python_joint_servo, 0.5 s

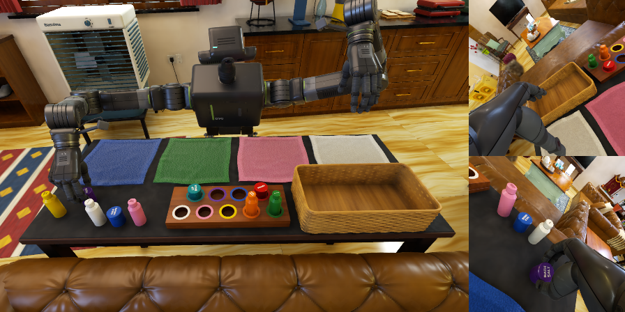R joints 131 79 -86 101 -93 72 -164, 588 -418 44, 0 0 -100, 99 13 0, 32, tips 15 22 124, 24 69 125, 6 70 125, -10 42 56, -22 42 51. L joints 160 67 -74 104 99 -111 39, 457 341 259, 0 0 -100, -100 1 0, 96, tips 15 12 123, 21 -106 124, 4 -106 125, -13 -107 122, -28 -104 102. Torso joints 38. Base. Camera 1077 21 572, -77 0 -64, 1 100 -2
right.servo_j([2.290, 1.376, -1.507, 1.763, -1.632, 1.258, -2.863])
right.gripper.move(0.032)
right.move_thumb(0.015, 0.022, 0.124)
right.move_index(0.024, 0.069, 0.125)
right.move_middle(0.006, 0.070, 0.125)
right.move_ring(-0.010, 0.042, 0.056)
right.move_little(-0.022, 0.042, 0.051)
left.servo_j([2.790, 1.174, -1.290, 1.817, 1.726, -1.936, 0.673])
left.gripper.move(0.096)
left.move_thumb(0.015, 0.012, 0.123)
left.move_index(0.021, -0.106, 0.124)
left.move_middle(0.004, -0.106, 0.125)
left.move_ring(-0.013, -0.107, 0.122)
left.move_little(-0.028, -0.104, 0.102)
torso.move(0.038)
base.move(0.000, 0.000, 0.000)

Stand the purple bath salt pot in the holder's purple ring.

right.servo_j([2.334, 1.344, -1.462, 1.723, -1.607, 1.343, -2.874])
right.gripper.move(0.018)
right.move_thumb(0.016, 0.036, 0.122)
right.move_index(0.023, 0.062, 0.123)
right.move_middle(0.006, 0.063, 0.123)
right.move_ring(-0.011, 0.042, 0.057)
right.move_little(-0.021, 0.041, 0.051)
